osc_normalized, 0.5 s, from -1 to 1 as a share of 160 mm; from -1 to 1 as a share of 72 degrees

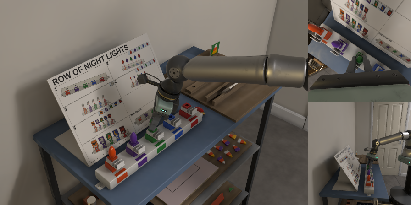R 762 194 961, 33 8 -94, 22 -97 0, 20. Base. Camera 493 1015 1703, 24 -76 -61, -95 -30 0

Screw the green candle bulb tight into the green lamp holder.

[0.001, 0.000, -0.001, 0.000, 0.007, -0.594, 0.72, 0.000, 0.000, 0.000]
